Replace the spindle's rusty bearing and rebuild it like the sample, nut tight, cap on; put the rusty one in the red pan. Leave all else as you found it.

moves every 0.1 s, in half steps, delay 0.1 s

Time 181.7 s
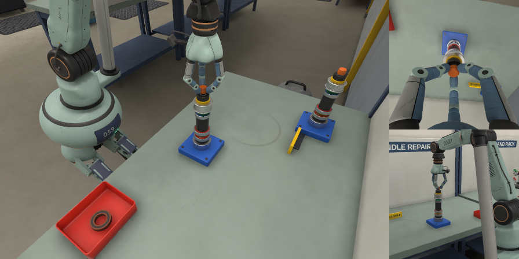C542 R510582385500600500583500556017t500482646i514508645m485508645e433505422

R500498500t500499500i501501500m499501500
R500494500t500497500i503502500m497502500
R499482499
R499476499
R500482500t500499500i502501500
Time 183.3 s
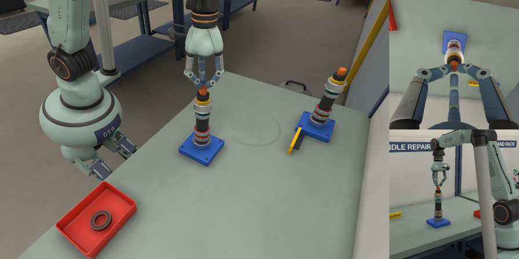C542 R510578385500600500583500556011t500487647i512507647m487507646e432505422

Rt500505500i496497500m504498500
R500508500t500505500i495498500m504498500
R500514500t500505500i495498500m504498500
R500516500i495497500m504497500
R501522499t500501500m504497500
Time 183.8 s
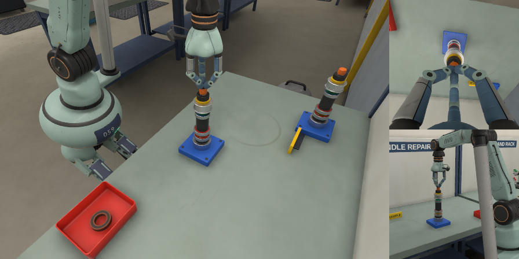C542 R510578385500600500583500556001t500493648i507504647m492505647e432505422

R501528499t500504498i496498498m503498498
R501534499t500508496i492496495m507496495
hold
hold
hold
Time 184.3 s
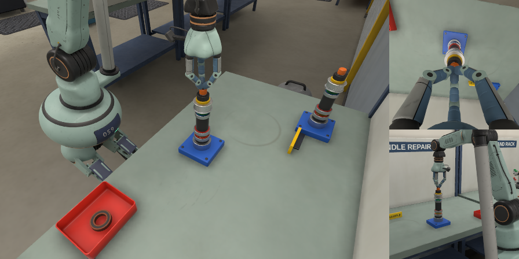C542 R509579385501600499583500556000t500494647i506504646m493505646e432504422

R506512500t500506497i494495497m506496497
R506492500t500498499i501499499m499500499
R503470500t500484500i513507501m487507501
R494450503t500475500i521512501m480512501
R479442511t500477500i521512501m480511501
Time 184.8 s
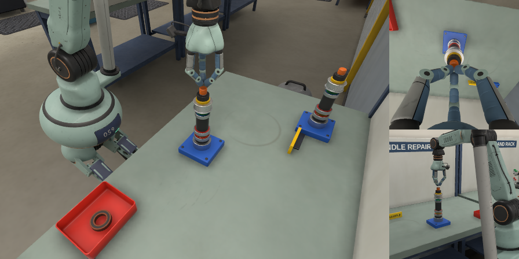C542 R510575385500600500583500556011t500486647i511506646m488507646e432505422

R465444517i514508500
R461454518
R467468515t500498500
R481484509
R493492505
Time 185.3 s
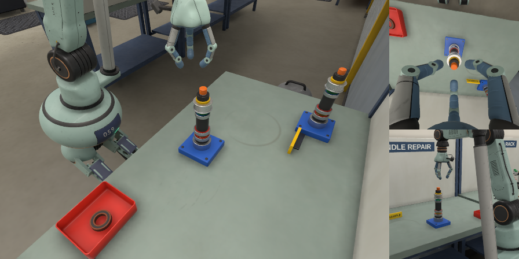C542 R502563389500600500583500556049t500467647i528516647m471516647e424501427

R499498501
hold
hold
hold
hold
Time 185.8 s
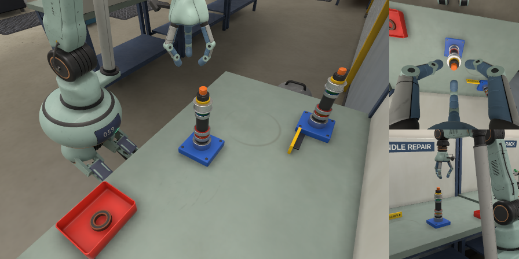C542 R501562389500600500583500556050t500467647i528517647m471516647e423500427

hold
hold
hold
hold
hold
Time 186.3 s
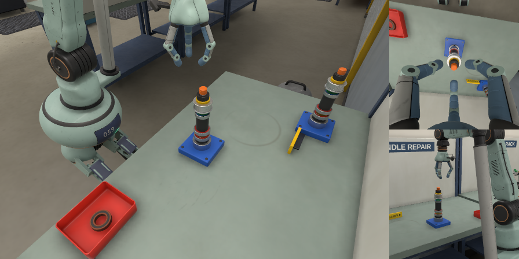C542 R501562389500600500583500556050t500467647i528517647m471516647e423500427

done
